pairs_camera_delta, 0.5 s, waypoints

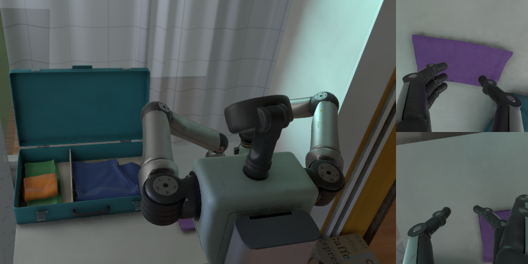R 208 152 1827, 2 72 69, 26 67 -70, 43, tips 0 -31 145, 23 100 131, 0 30 147, -23 101 130. L 42 286 1711, -10 80 59, -91 17 -38, 61, tips 0 42 145, 23 -36 147, 0 -37 147, -23 -37 147. Base. Camera 1320, 13 -80 -59

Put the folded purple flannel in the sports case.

R: position x=+0 y=+0 z=+0 grip=+1 thumb thumb_x=+0 thumb_y=-1 thumb_z=+0 index index_x=+0 index_y=+3 index_z=-2 middle middle_x=+0 middle_y=+0 middle_z=+0 ring ring_x=+0 ring_y=+1 ring_z=-1 | L: position x=-4 y=+47 z=+33 rotation rx=+0.3 ry=+4.2 rz=+1.6 grip=-3 thumb thumb_x=+0 thumb_y=-3 thumb_z=+0 index index_x=+0 index_y=-1 index_z=+0 middle middle_x=+0 middle_y=-1 middle_z=+0 ring ring_x=+0 ring_y=-1 ring_z=+0 | base forward=+0 left=+0 turn_left=+0.0
